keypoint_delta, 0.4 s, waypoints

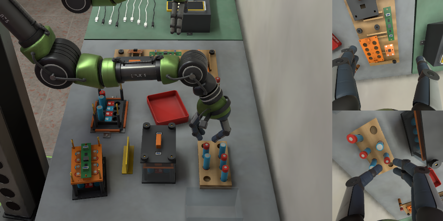R 116 892 841, -7 100 3, -93 -8 35, 23, tips 0 -20 145, 12 19 147, -12 19 147. L 50 830 1364, 0 100 0, 27 0 96, 126, tips 0 75 145, 12 -74 147, -12 -74 147. Base. Camera 1004, 0 69 73, 100 0 0

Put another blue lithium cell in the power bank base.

R499531498507500496501501507t500499500i500500500m500500500 L500500500 B500500500
